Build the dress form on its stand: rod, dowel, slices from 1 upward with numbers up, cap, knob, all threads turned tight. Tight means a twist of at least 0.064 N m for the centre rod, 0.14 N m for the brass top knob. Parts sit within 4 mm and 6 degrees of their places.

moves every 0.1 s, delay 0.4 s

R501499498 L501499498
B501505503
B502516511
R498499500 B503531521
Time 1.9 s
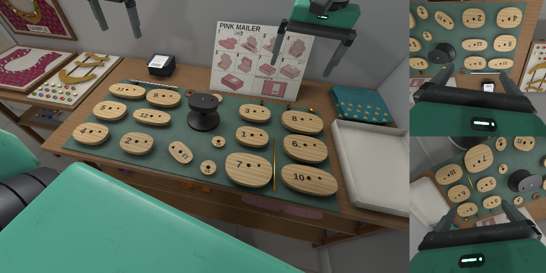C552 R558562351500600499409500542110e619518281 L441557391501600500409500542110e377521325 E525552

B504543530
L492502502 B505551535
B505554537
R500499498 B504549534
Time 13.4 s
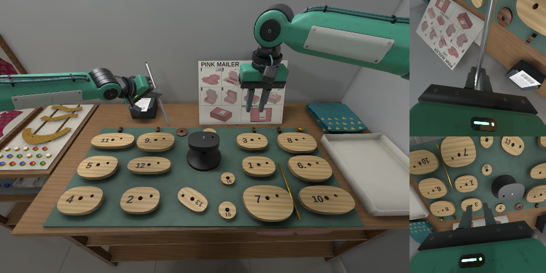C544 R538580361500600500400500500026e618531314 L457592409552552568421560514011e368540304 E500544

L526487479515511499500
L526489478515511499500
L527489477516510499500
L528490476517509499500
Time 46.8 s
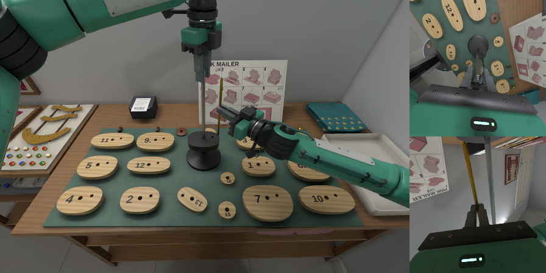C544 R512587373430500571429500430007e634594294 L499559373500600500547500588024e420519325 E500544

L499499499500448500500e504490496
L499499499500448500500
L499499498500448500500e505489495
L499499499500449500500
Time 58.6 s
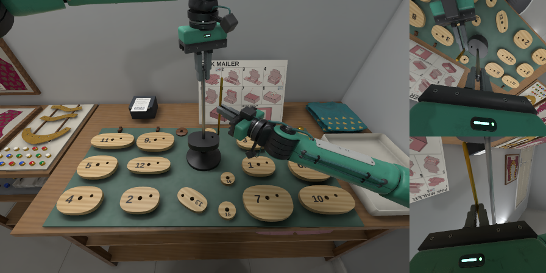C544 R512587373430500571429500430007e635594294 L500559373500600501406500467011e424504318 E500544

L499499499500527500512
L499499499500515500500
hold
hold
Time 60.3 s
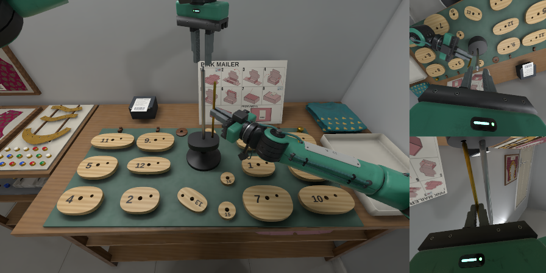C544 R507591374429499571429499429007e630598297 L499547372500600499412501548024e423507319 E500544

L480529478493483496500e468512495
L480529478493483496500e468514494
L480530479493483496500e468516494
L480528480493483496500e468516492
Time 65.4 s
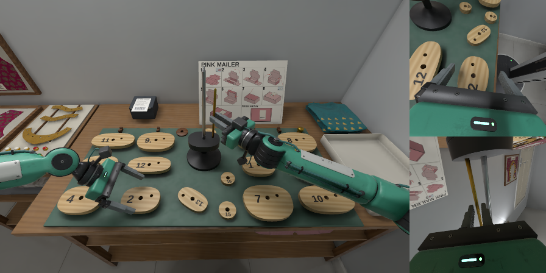C544 R508596374430497571429500429020e629605294 L449630323571571500503496400106e344557268 E500544

R505499495
R513499487
R521500479
R523501478498501501500
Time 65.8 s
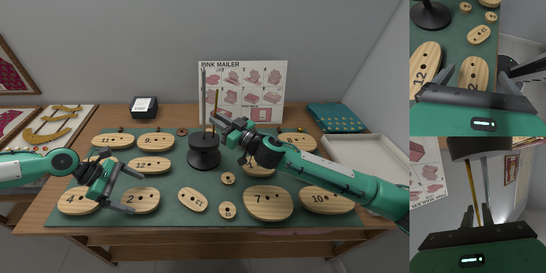C544 R508596374430497571429500429020e629605293 L449629323571571500503496400106e344557267 E500544

R520503482495501502500
R514505490491503504500 L500500499
R510507497487504506500e506493498
R509508500484505507500
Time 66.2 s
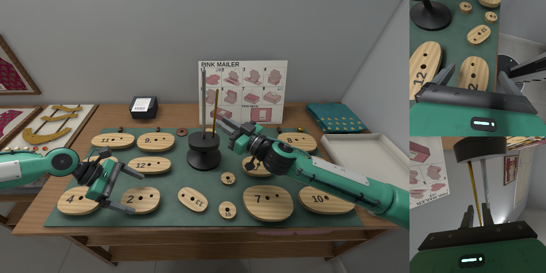C544 R514596368430498571429500430020e634605288 L449629323571571500503496400106e344557267 E500544

R509508499483506508500
R509508498484506508500
R510508499484505507500
R509507499483505507500
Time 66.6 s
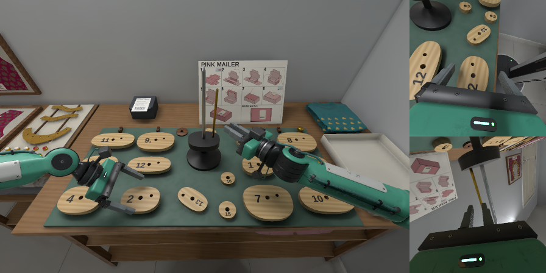C544 R520599364433505574426484435020e640602282 L449629323571571500503496400106e344557267 E500544

R508507499483506507500
R508507498484506508500e503492502
R509506498484505508500e503491501
R508506499484505507500e503493501
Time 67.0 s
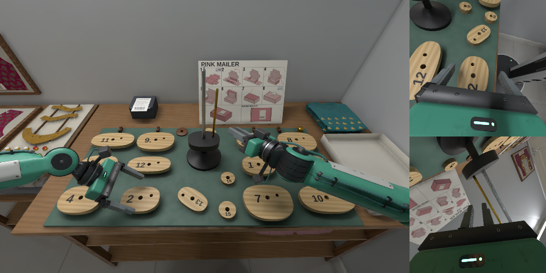C544 R524602364438515577424463447020e641600282 L449629323571571500503496400106e343557267 E500544

R508507499483506507500e502494502
R508507498483506508500e502493502
R507506498485505508500
R505504498491503504500
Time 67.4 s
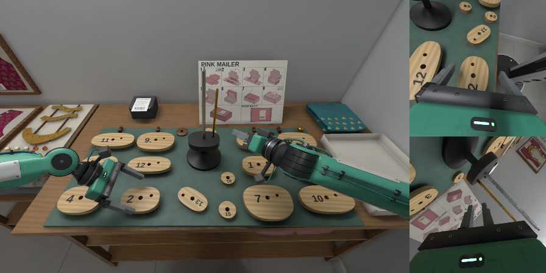C544 R528606364443530576427440468020e643597282 L449629323571571500503496400106e343557267 E500544

hold
hold
hold
hold
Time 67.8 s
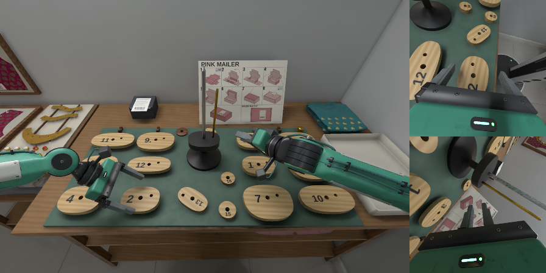C544 R531609364445541573432427490020e644594282 L449629323571571500503496400106e343557267 E500544

hold
R501499499
hold
R501499499
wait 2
R504502499493502504540
R507506498486504507540
R508507497484505508540
R508506497483505508540
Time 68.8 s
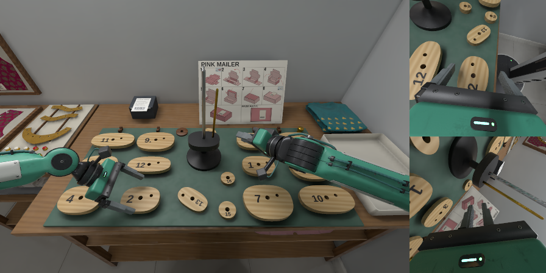C544 R531609363445542572432427491020e644594282 L449629323571571500503496400106e343557267 E500544

R508506497483505508535
R507506497484505508500
R508507497484505508500
R508507497483504508500
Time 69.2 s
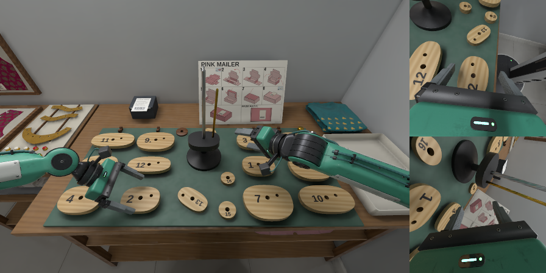C544 R534612363445550567440421510081e645592281 L449629323571571500503496400106e343557267 E500544

R509506497483504507500
R508506496483504507500e503493500
R508507496483505508500e503494499
R508506496484505508500
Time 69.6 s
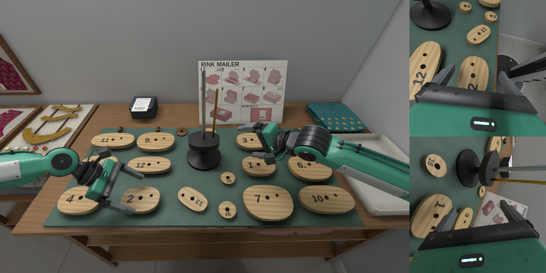C544 R538615362443559557452420535105e647590281 L449629323571571500503496400106e343557267 E500544

R509506496484504507500
R509507496483504507500
R509507496483504508500
R509506496483504508500
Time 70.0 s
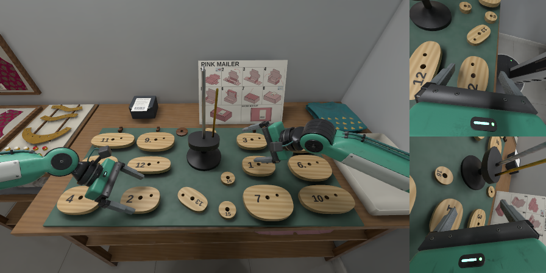C544 R541618361439566545464427558105e648587280 L449629323571571500503496400106e343557267 E500544

R508506496483504507500
R508506496483504507500
R508507496483504507500
R508507496483504507500
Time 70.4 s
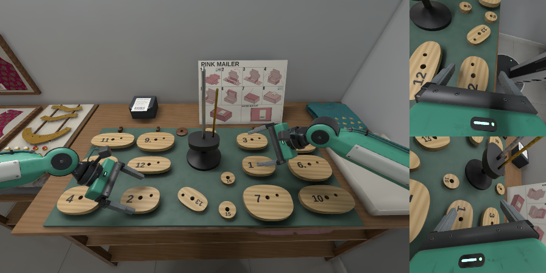C544 R545622359434568531477442578105e649586278 L449629323571571500503496400106e343557267 E500544

R508507496483504507500
R508506496483504507500
R506507496483504507500
R504507497484504507500
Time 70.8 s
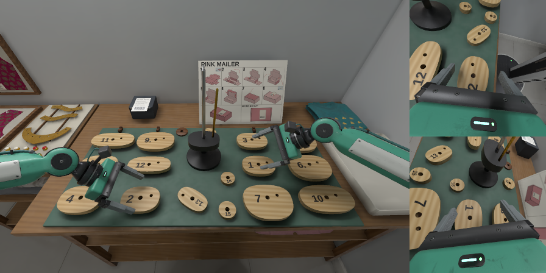C544 R549625358428567518487462592105e649588278 L449629323571571500503496400106e343557267 E500544

R503506497487504506500
R502504498491503504500
R501502498494502502500
R500500498497501501500
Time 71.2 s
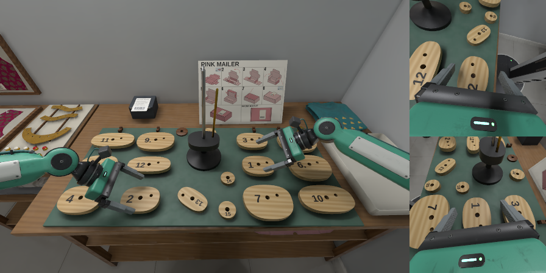C544 R551628357421562505496487599105e648590277 L449629323571571500503496400106e343557267 E500544

R500500499
hold
hold
R499508500e498501503
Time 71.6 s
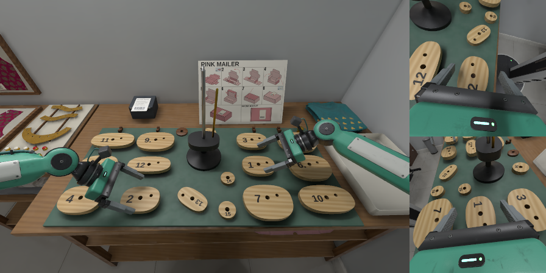C544 R552630356418558501501500600105e647592277 L449629323571571500503496400106e343557267 E500544

R498516500500499500500
R498518499
R499517499
R500516499
R500514499
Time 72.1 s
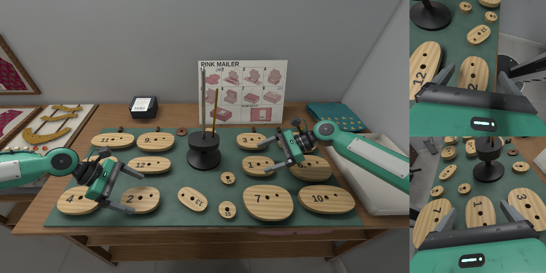C544 R552632356418558501501500600105e647592278 L449629323571571500503496400106e343557267 E500544

R500508499
hold
hold
R500499499500500500460
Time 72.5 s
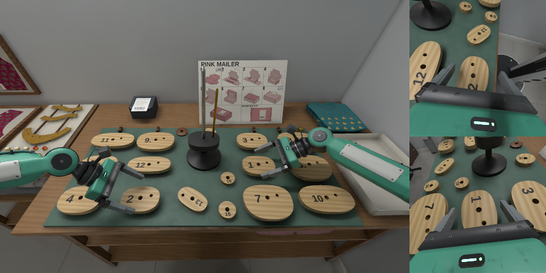C544 R552640356418558500500500600105e646595278 L449629323571571500503496400106e343557267 E500544

R500499499500500500460
R500499499500500500460
R500499499500500500490
R500499499500500500490
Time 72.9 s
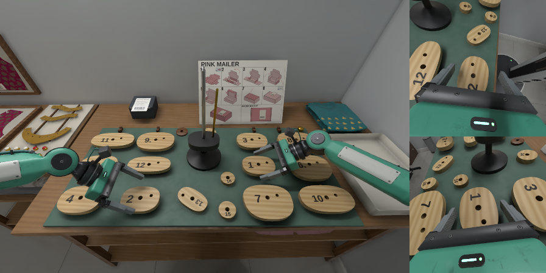C544 R552642356418558500500500600105e645596278 L449629323571571500503496400106e343557267 E500544

R500499499500500500490
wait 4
R500487499
R499473499
R496460499
R493453499
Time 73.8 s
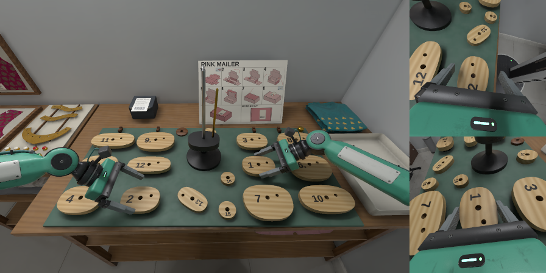C544 R551642356418558500500500600086e645596278 L449629323571571500503496400106e343557267 E500544

R489449498e502483508
R486449498e500483511
R483450498
R481450498
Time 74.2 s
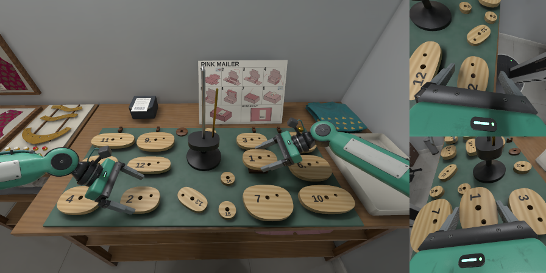C544 R550629356418558500500500600086e646593279 L449629323571571500503496400106e343557267 E500544

R480450497
R480451497
R478452496
R478452496
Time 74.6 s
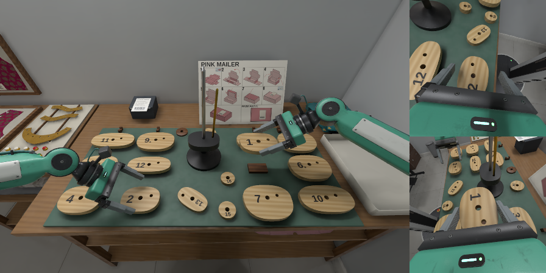C544 R544607356418558500500500600086e647586283 L449629323571571500503496400106e343557267 E500544

R477452496e488481522
R477452496
R476453497
R475454498
